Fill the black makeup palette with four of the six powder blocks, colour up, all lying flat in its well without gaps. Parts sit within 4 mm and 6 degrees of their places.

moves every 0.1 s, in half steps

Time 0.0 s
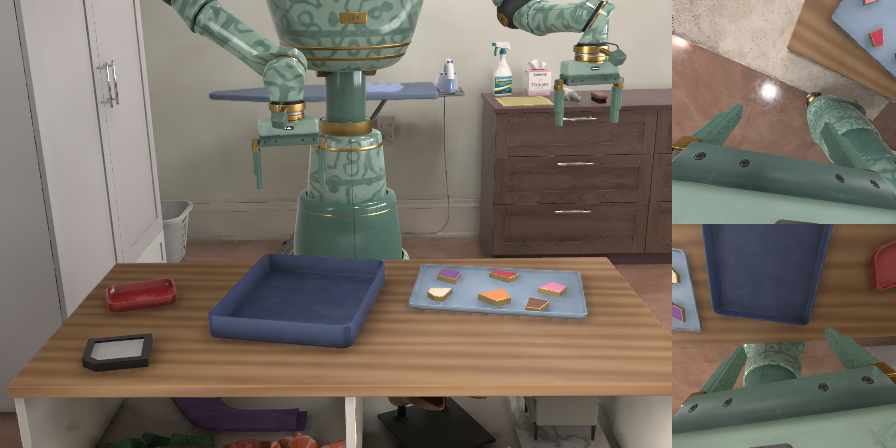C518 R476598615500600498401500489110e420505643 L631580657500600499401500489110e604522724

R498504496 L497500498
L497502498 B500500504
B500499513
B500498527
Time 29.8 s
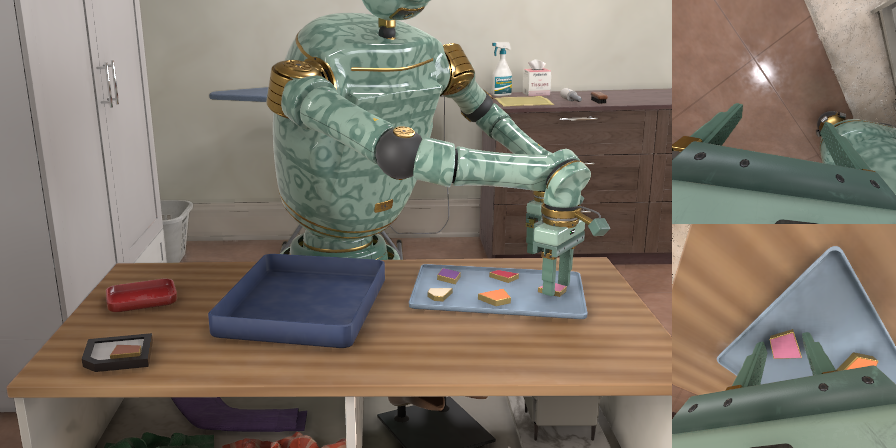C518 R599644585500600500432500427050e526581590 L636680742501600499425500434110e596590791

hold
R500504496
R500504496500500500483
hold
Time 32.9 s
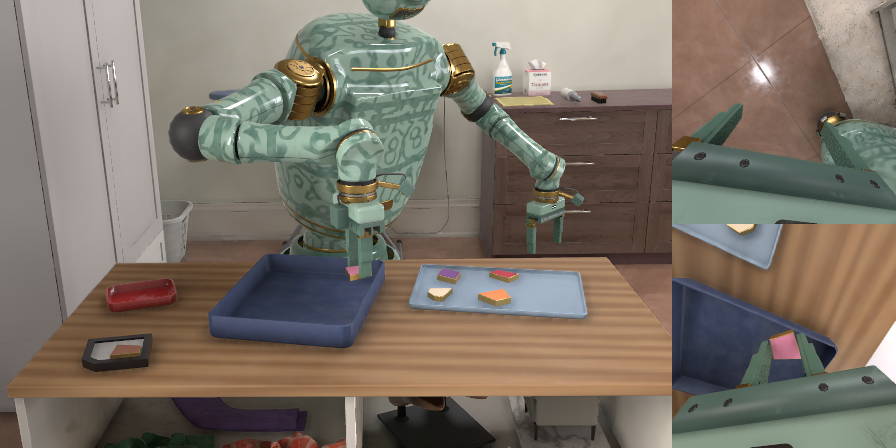C518 R504624561500600500540500408036e436568579 L635680742501600498425500434110e596590791

R391504470500466500500
R391504470500466500500
R391504470502466501500
R391506470502466501500
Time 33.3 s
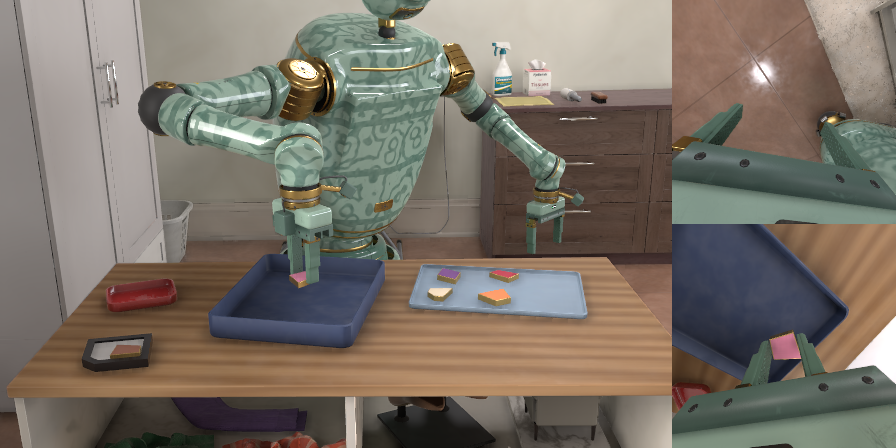C518 R481623556500600500561500421036e421558590 L636680742501600498425500434110e596590791

R390506472500466500500
R391504470500466500500e456458558
R391504470500466500500
R392504468500466500500
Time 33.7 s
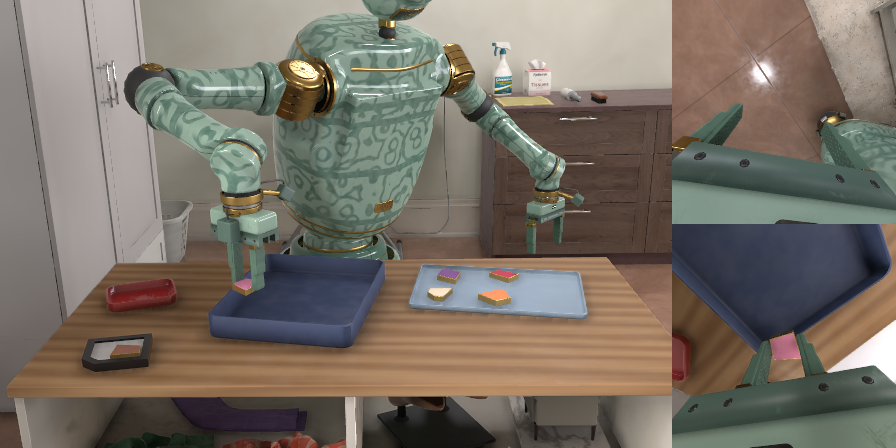C518 R457624550500600500579500439036e413551600 L636680741501600499425500434110e596590791

R389504469500464500500
R389504469500464500500
R389504469500466500500
R389506469500466500500e480492535
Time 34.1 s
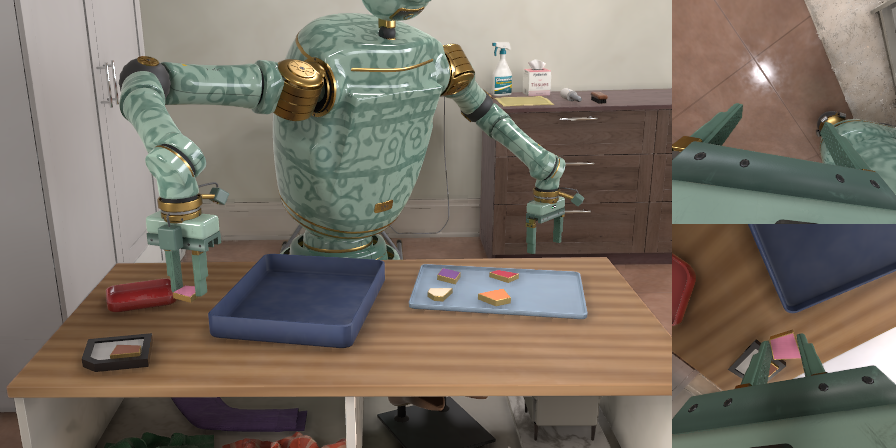C518 R433624544500600500592500461036e410548605 L636680742501600499425500434110e596590791

R392512468500466500500e483498530
R401530471500466500500e488502521
R418548474499466502500
R446558481499464502500
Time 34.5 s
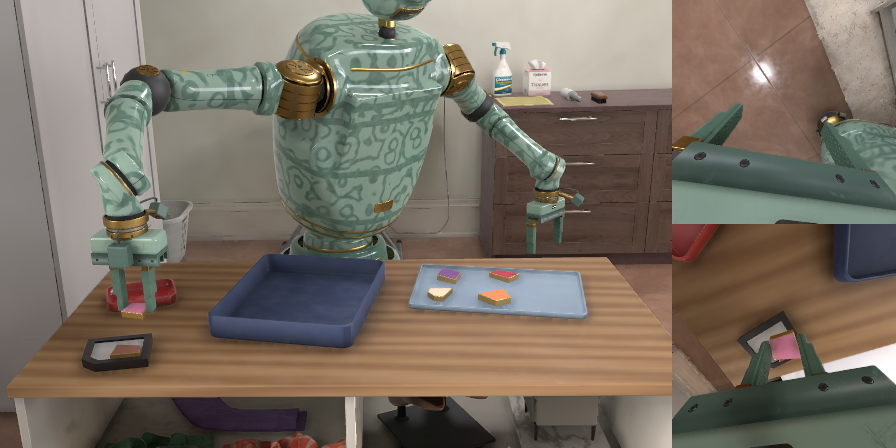C518 R414630540500600500599500485036e410552604 L636680741501600499425500434110e596590791

R472560489500466500500
R488546493500472500500
R494530494500480500500
R498518496500488500500
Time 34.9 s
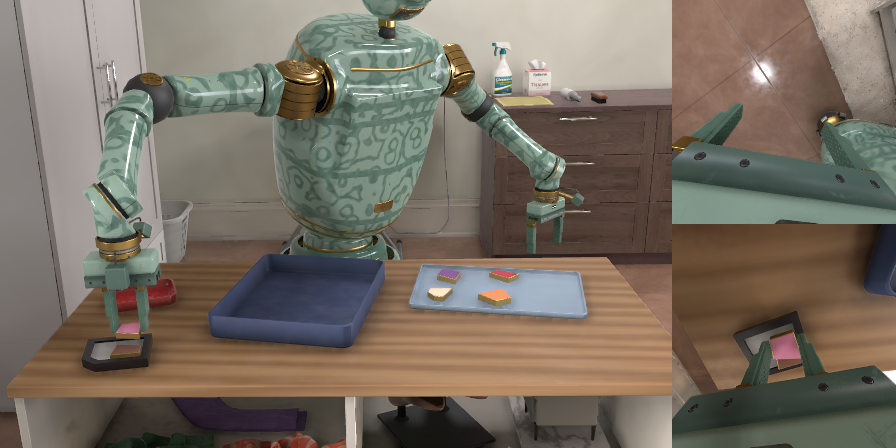C518 R412637539500600500600500503036e412555601 L636680742501600499425500434110e596590791

hold
hold
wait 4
R496506495
hold
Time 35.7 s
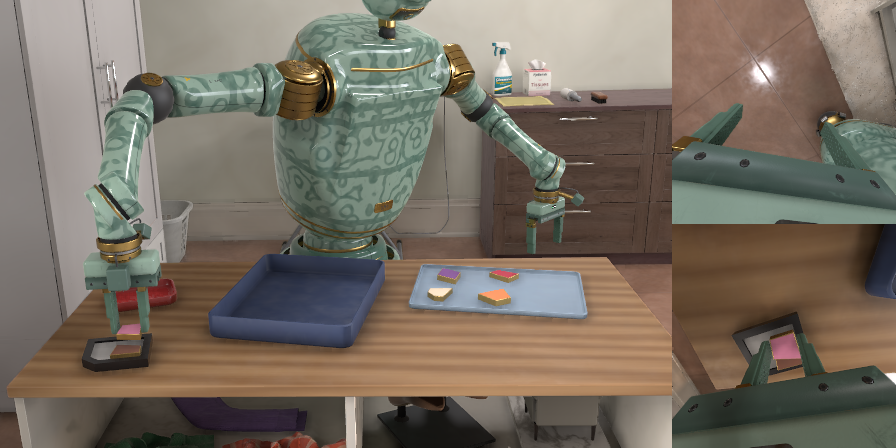C518 R412637539500600500600500504036e412555601 L636680742501600499425500434110e596590791

hold
R498508496
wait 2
R499512497
R498516499
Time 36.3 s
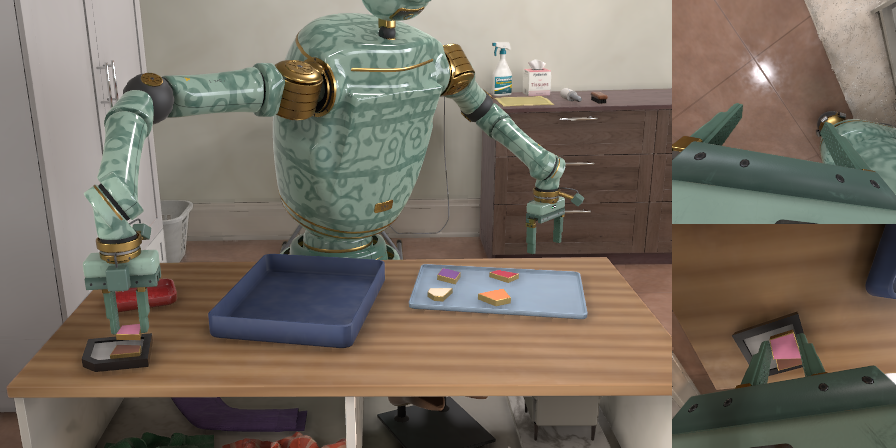C518 R412638539500600500600500504036e412555601 L636680742501600499425500434110e596590791

R498518499
R498518496
R498516495
R497514494
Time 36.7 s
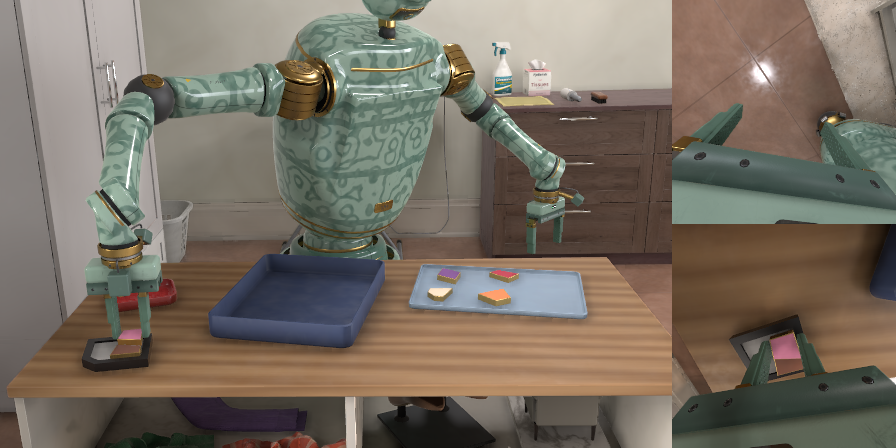C518 R412640540500600500600500504036e412555601 L636680742501600499425500434110e596590791

R495512493502502501500
R494514494
R496514495
R499512497
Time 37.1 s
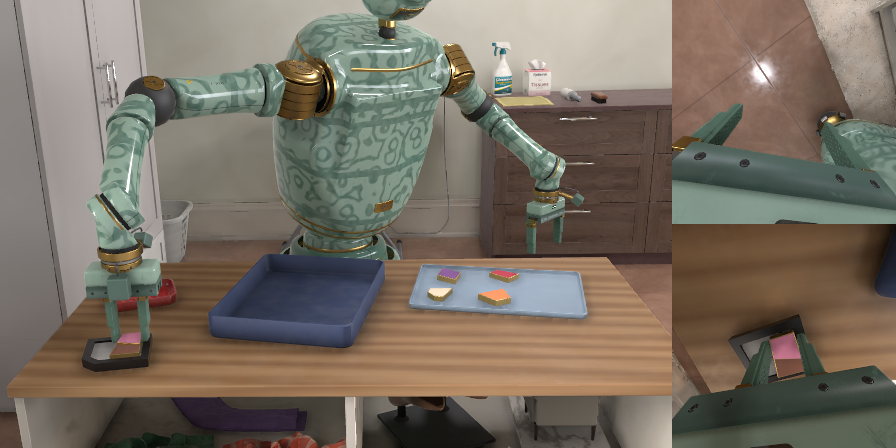C518 R412641539499600500600501504036e413556600 L636680741501600499425500434110e596590791

R499510497
R498510496
R498510496
hold
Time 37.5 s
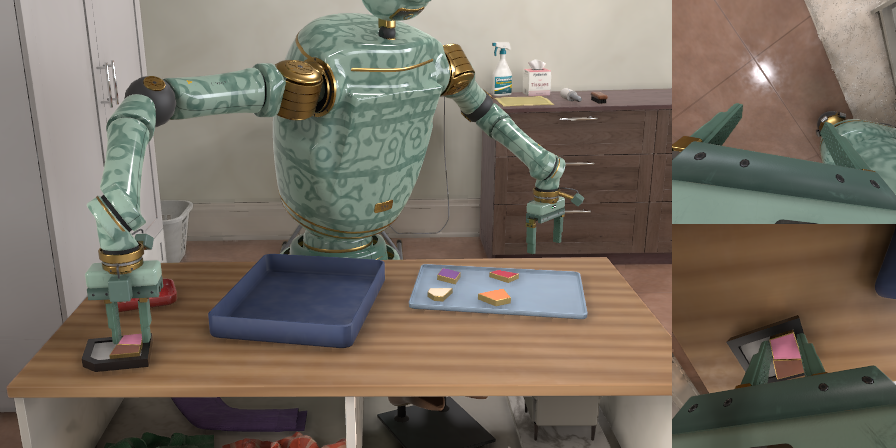C518 R412642539499600500600501504036e413556600 L636680742501600499425500434110e596590791

hold
R498508496501500498500
hold
hold
R498508496501500498509
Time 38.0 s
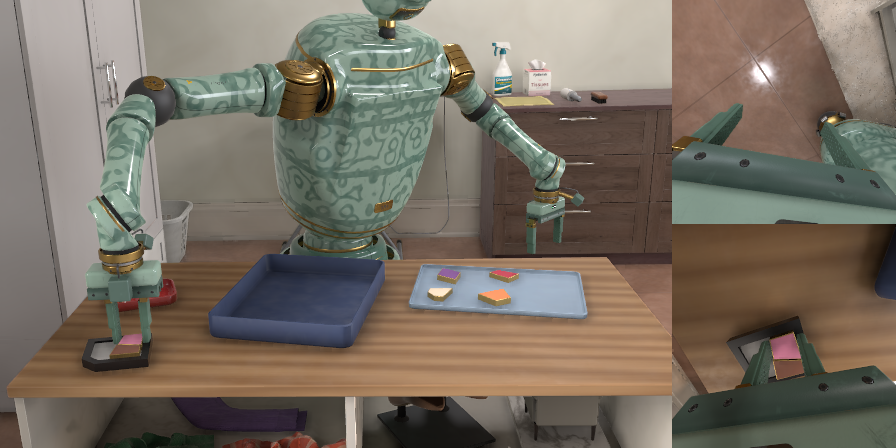C518 R412642539500600500600500504036e413556600 L636680742501600499425500434110e596590791

hold
hold
R496508495502500501500
R496500495
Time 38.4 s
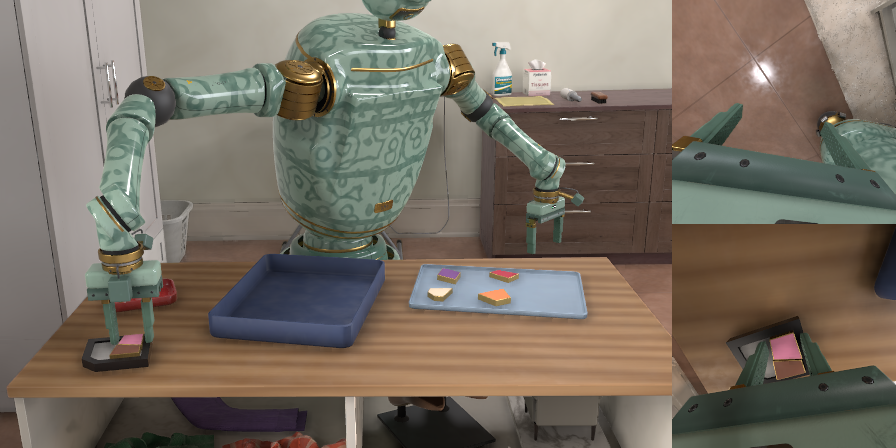C518 R412642540500600500600500504045e413556600 L636680742501600499425500434110e596590791

R498484495500502500500
R505464496500510500500
R513442501500520500500
R533438507502530501500
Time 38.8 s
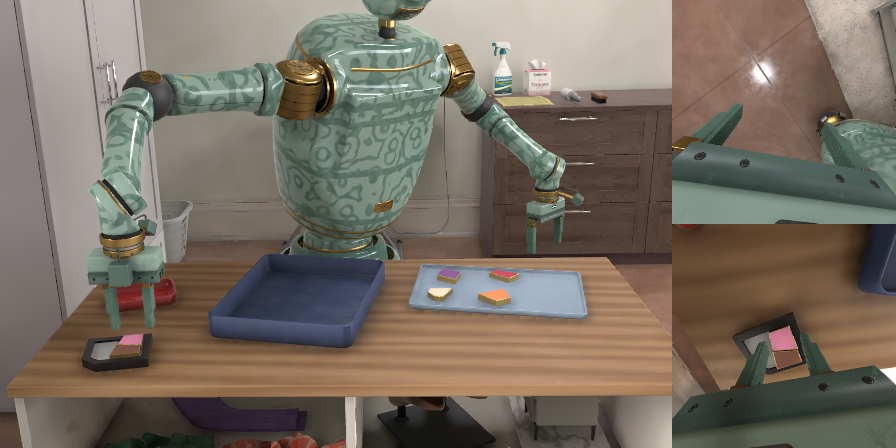C518 R414634540500600500600500497045e411553603 L636680742501600499425500434110e596590791

R561450518502534501500e474464550
R585472525500534500521
R595490531501532498500
R599502533503532499500
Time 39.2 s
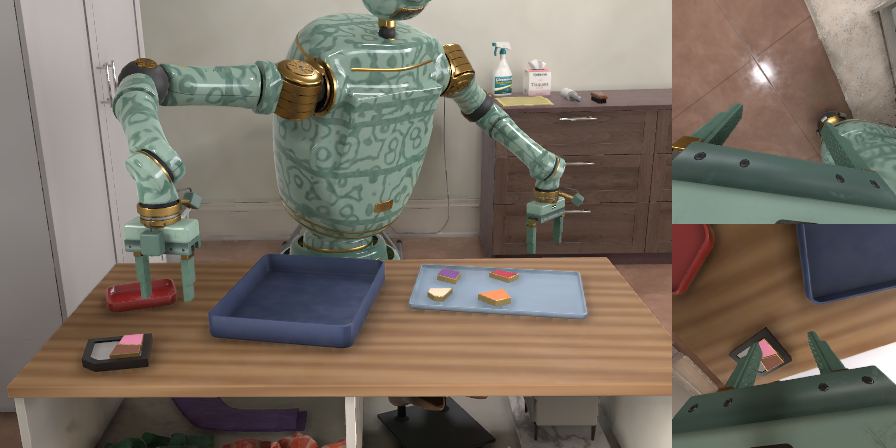C518 R430625545499600499596501472066e409549607 L636680742501600499425500434110e596590791

R600506531503534499500
R600506531501534498500
R600506531501534498500e500496500
R600506531501534498500
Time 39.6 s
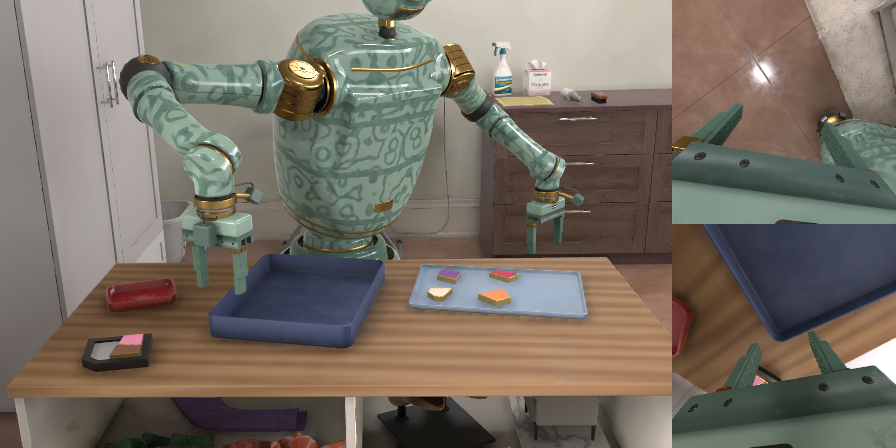C518 R451625553499600500586501450066e411548604 L636680742501600499425500434110e596590791

R598506530501534498500
R600506531503534499500
R600506531503532499500
R598506530500534500500
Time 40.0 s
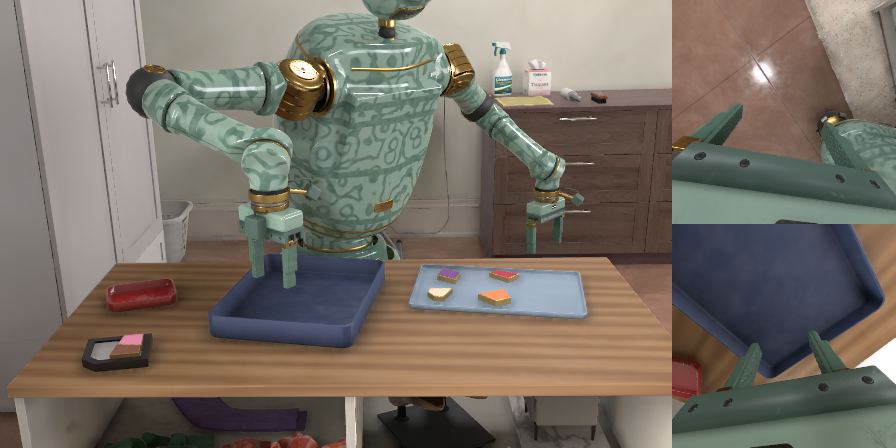C518 R473626560499600500572501430066e416552597 L636680742501600499425500434110e596590791

R598504530500534500500
R598504530501534498500
R598506530501534498500
R598506530500534500500
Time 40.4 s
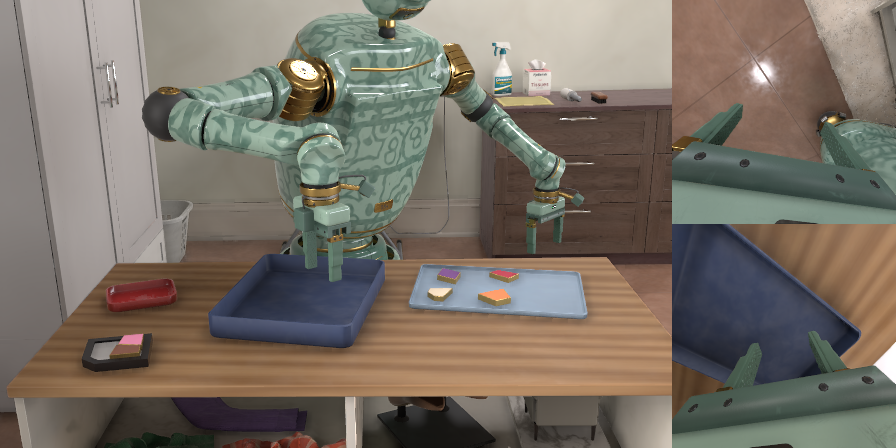C518 R494626567500600500552500415066e425562587 L636680742501600499425500434110e596590791

R598504530500534500500e575546448
R600504531501534498500
R600506531501534498500
R598508530500534500500
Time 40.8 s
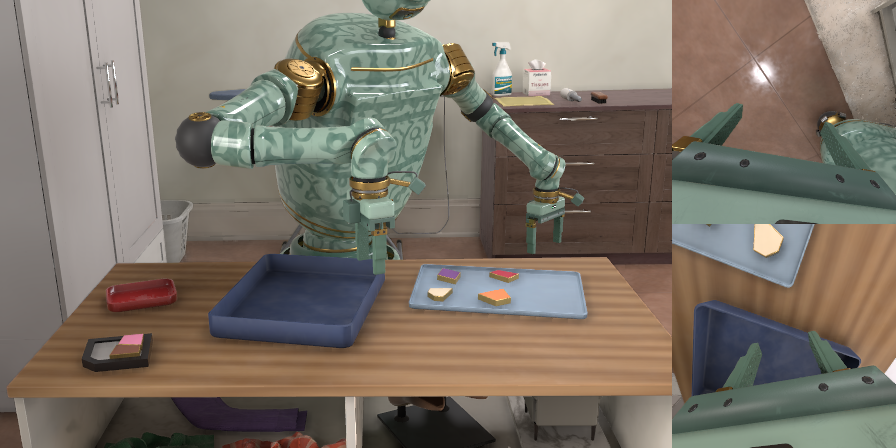C518 R515626575500600500529500404066e442572577 L636680742501600499425500434110e596590791

R598506530500534500500
R598514530501534498500
R590530528501532498500
R574546524500532500500
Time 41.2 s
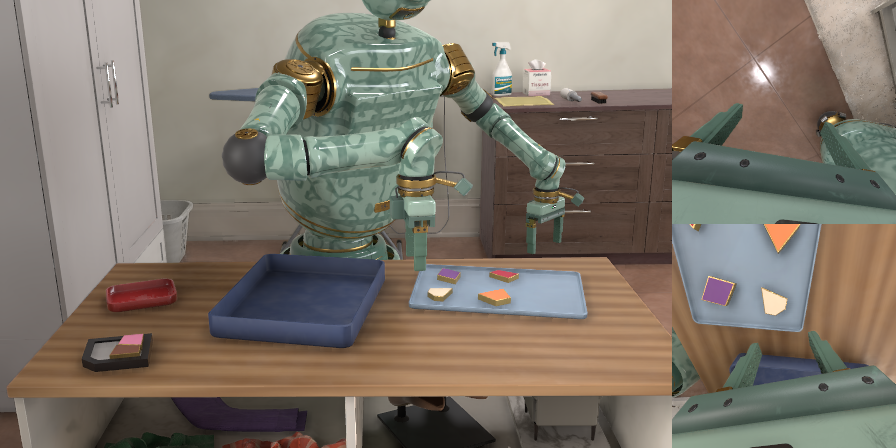C518 R536628582500600500505500400066e462578571 L636680742501600499425500434110e596590791

R548554513500534500500
R523552504501532498500
R507540499501526498500
R501524498501516498500
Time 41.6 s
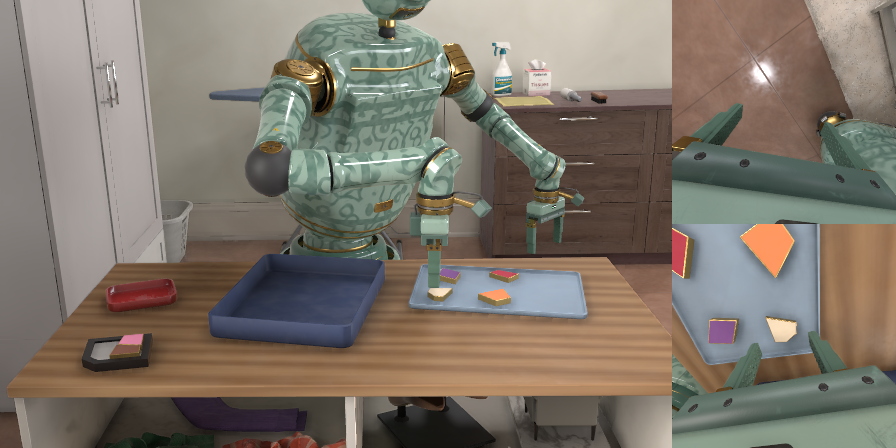C518 R542637584499600500483500401066e469583572 L636680741501600499425500434110e596590791

R501512498
R500506496500502500500
hold
hold
hold
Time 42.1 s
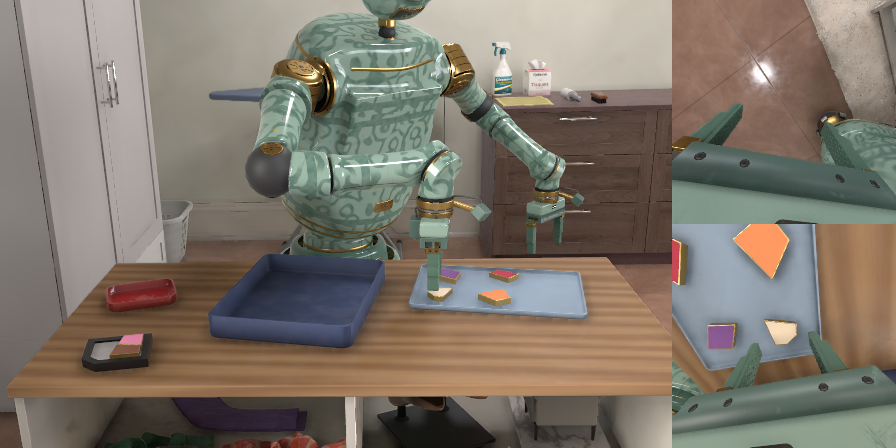C518 R543638584500600500480500402066e469583572 L636680742501600499425500434110e596590791

R500516496500500500488
R501528494
R501530494
R502524497
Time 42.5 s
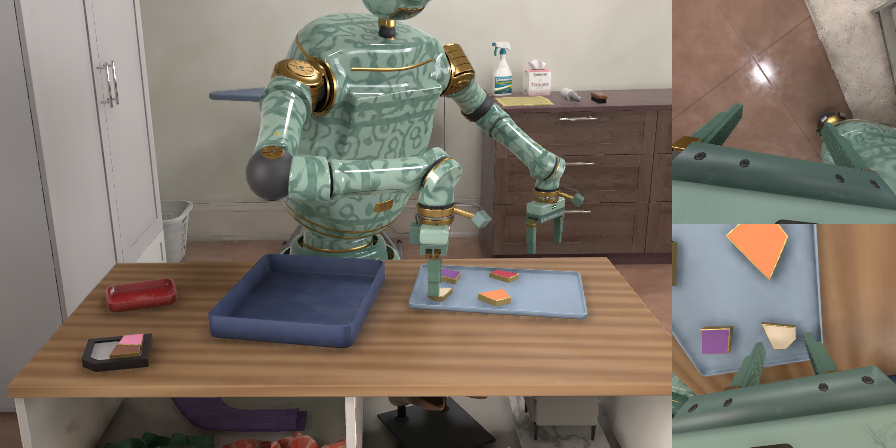C518 R543642583500600500480500402054e469585573 L636680741501600499425500434110e596590791

R501520498503502499500
R501516498
R500510496500500500500
hold
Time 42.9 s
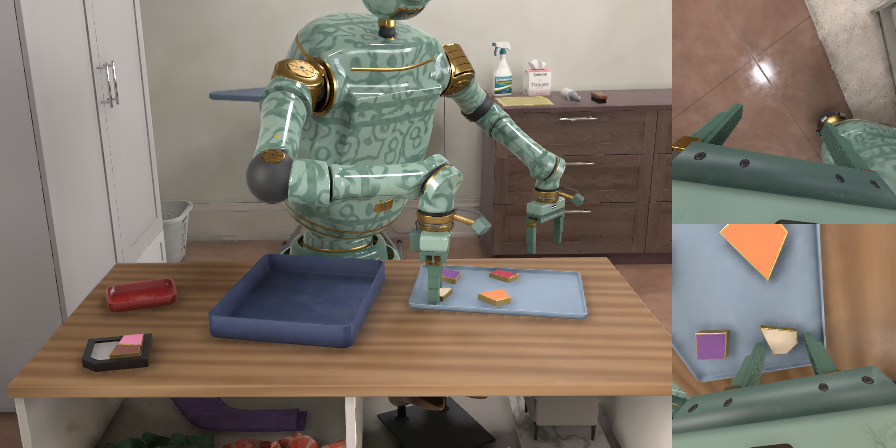C518 R543644583500600500479500402054e469586573 L636680741501600499425500434110e596590791

hold
R501506498500500500483
hold
hold
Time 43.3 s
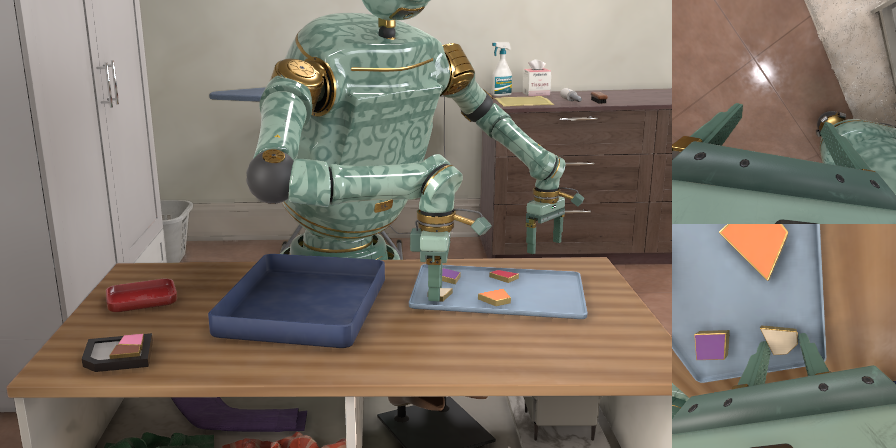C518 R543644583500600500479500402039e469586573 L636680742501600499425500434110e596590791

R499504497
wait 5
R502504497
hold
hold
hold
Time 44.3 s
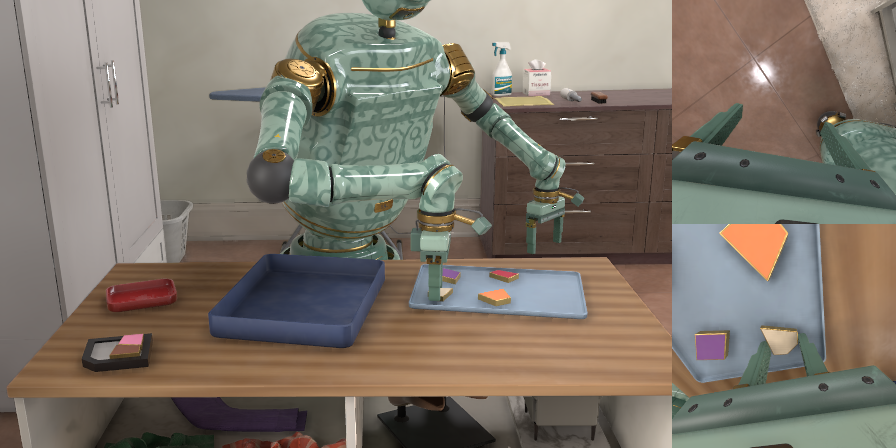C518 R543644583500600500479500402039e470586573 L636680742501600499425500434110e596590791

R501488498
R499470497500498500500
R494446494500496500500
R483432490502492501500
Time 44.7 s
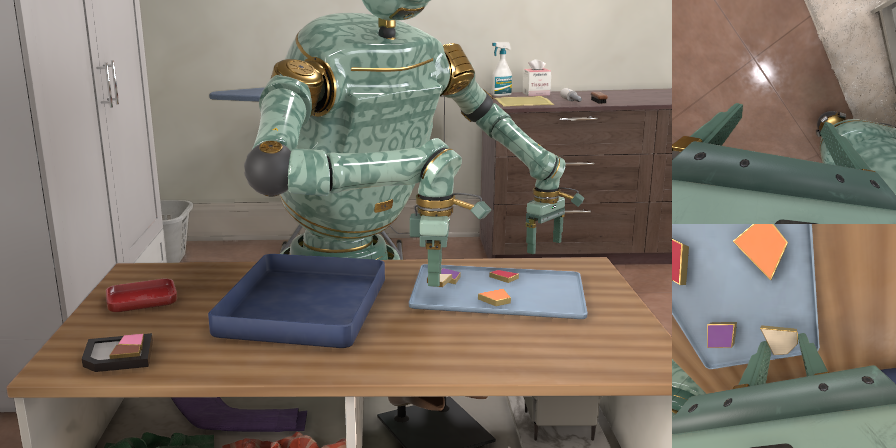C518 R542635583500600499481499402039e469582572 L636680742501600499425500434110e596590791

R458430481502492501500
R432440470502492501500
R411466463500492500500
R399488459502490501500
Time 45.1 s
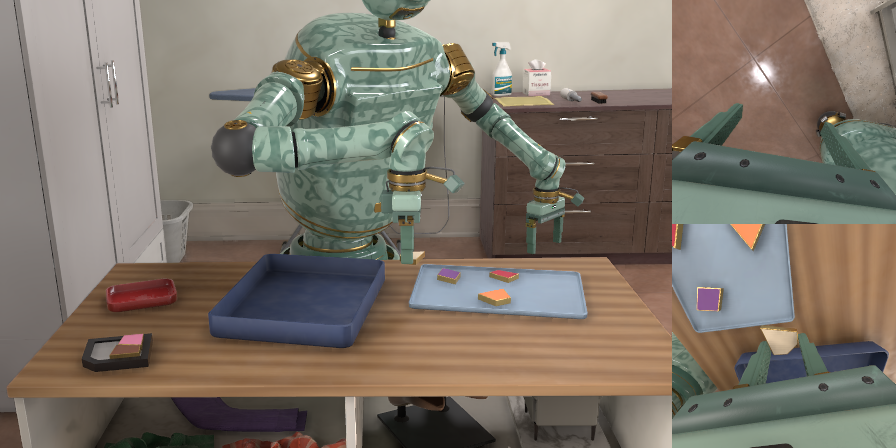C518 R527624577500600499488499401039e455573572 L636680742501600498425500434110e596590791

R396502457502492501500
R397504458502492501500
R397506458502492501500
R396506457502492501500
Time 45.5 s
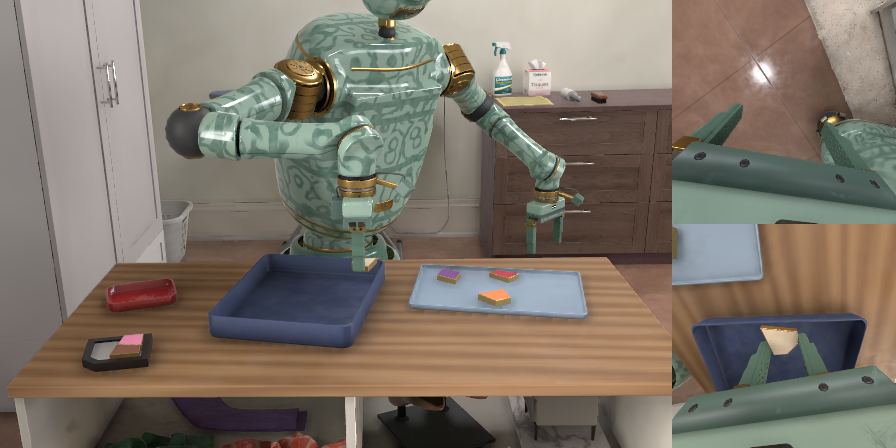C518 R505623569500600500494500400039e435567580 L636680742501600498425500434110e596590791

R396506457500492500500
R397504458500492500500
R399504459502492501500
R397504458502492501500
